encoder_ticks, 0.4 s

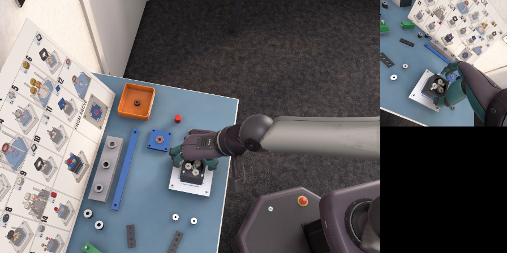R joints 45 13 9 113 18 19 -28, 460 -245 94, 0 0 -100, 92 -40 0, 68, tips 15 5 125, 24 88 126, 7 89 125, -10 41 66, -21 40 59. Torso joints 610. Base. Camera 584 14 925, -15 -40 -91, -97 24 6
2555,2192,2151,3339,2255,2262,1730,68,15,5,125,24,88,126,7,89,125,-10,41,66,-21,40,59,610,0,0,2048

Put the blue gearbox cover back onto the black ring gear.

2540,2156,2133,3311,2228,2324,1765,68,15,6,125,24,88,126,6,90,125,-10,41,66,-22,39,58,610,0,0,2048
